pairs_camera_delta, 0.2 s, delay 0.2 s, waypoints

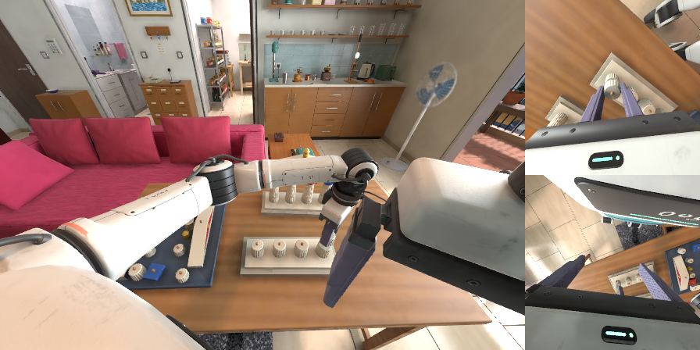R 138 149 167, 0 79 61, -87 -30 39, 128. L 199 185 529, 0 79 61, -71 43 -56, 37. Base. Camera 593, 0 -79 -61

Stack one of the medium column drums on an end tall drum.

R: position x=+0 y=+0 z=+0 rotation rx=+0.1 ry=-0.4 rz=-0.3 | L: position x=+0 y=+2 z=+3 rotation rx=+0.0 ry=+0.1 rz=-0.2 grip=-14 | base forward=+0 left=+0 turn_left=+0.0
